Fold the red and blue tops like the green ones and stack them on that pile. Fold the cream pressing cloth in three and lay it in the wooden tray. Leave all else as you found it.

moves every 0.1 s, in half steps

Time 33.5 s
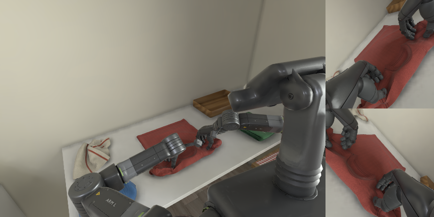C531 R544664427500600500427500568023t515528624i521564625m504566625r488565622l473570610e641621400 L503664402500600500520500402021t515472624i521435626m504436626r488434621l473430610e442622334

Ri500495500m500496500r500495500l500496500 Lt500496500i500506500m500506500r500504500
Rt500504500i500496500m500496500r500495500l500495500 Lt500496500i500506500m500506500r500504500l500506499
Rt500504500i500496500m500496500r500495500l500494499 Lt500496500i500506500m500506500r500504500l500506499
Rt500504500i500495500m500496500r500495500l500494499 Lt500496500i500506499m500506499r500504500l500506500
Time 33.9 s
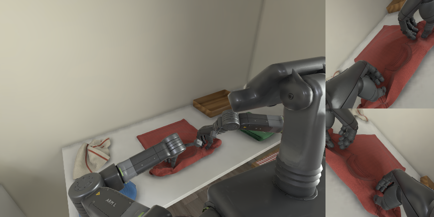C531 R544664428500600500427500568013t515533624i521559625m504561625r488559622l473564609e641621400 L503664402500600500520500402009t515468624i521443626m504444626r488439621l472437609e442622334

Rt500504500i500495500m500496500r500495500l500494500 Lt500496500i500506499m500506499r500505500l500504500
Rt500504500i500495500m500496500r500495500 Lt500496500i500505500m500506500r500505500l500504500
Rt500504500i500495500m500495500r500495500l500496500 Lt500496500i500504500r500505500l500505500
Rt500505500i500495500m500495500r500495500l500494500 Lt500496500i500504500m500505500r500505500l500505500
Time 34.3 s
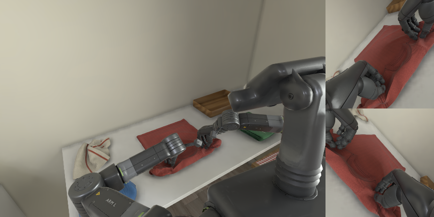C531 R544664428500600500427500568004t515536625i521554626m504557625r488553622l472558609e641621400 L503664402500600500520500402000t515463624i521448625m504450626r488445621l472443609e442622334

Rt500505500i500494499m500495500r500495500 Lt500496500i500505499r500505500l500505500
Rt500506500i500494499m500495500r500495500l500495500 Lt500495500r500505500l500505500
Rt500507500i500494499m500494500l500494500 Lt500495500i500504499r500505500l500505500
Rt500509499m500494499 Lt500494500r500505500l501505500
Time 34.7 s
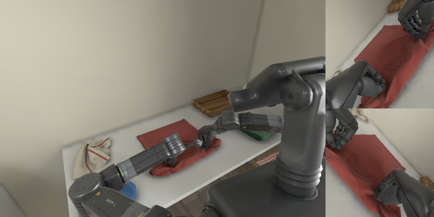C531 R544664427500600500427500568000t515538626i521552626m504552626r488548622l472552609e641621400 L503664402500600500520500402000t515461625i521450625m504453626r488450622l472448609e442622334

Rt500505498i500497499m500496499 Lt500493499r500503500
Rt501519493i499490496m500496497 Lt500492499
Rt503533486i498483493m500492496 Lt501484494i499509497m500505498
Rt505542478i497479489m501490494 Lt503471486i498516493m501508495
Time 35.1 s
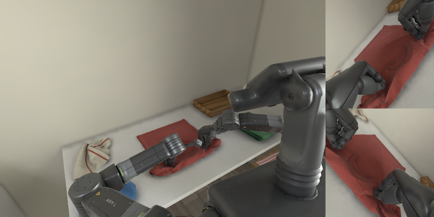C531 R544664427500600500427500568000t513541625i520545624m503551626r488547622l472549609e641621400 L503664402500600500520500402000t514458625i522450626m503453626r488453622l473451609e442622334

Lt505459479i497522489m501511494
Lt506462480
hold
Li497524488
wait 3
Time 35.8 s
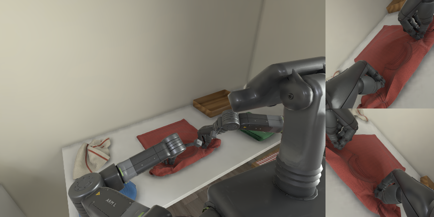C531 R544664427500600500427500568000t515542625i521547625m506552626r488547622l472549609e641621400 L503664402500600500520500402000t516454624i522449626m507453626r488453622l473452609e442622334

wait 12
L501492497t504468483i496521490m498509494r500498500l499498500
L501486497t502487494i498506497m498499498r499492501l498492501
Lt500514500i499488500m498485500r499482501l498481501
Lt500522500i500482500m498478500r500480500l500479500
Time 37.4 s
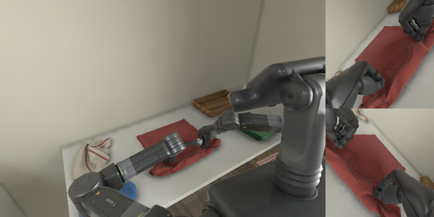C531 R544664427500600500427500568000t515542625i521547625m506552626r488547622l472549609e641621400 L503663402500600500520500402000t516455624i522446626m505449625r487445622l471443610e441622334

Lt500522501i500483500m499484501l501486499
L500498500t499515500i499488499m499488500r501491499l501492499
Li499495499r500495500l501495500
Lr500497500
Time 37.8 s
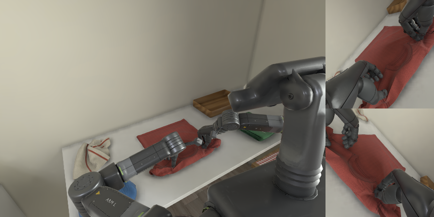C531 R544664427500600500427500568000t515542625i521547625m506552626r488547622l472549609e641621400 L503663402500600500520500402032t515477624i521429625m504429626r487429622l472427609e442622334

hold
Lt500501500
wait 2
L501504497
L501508497
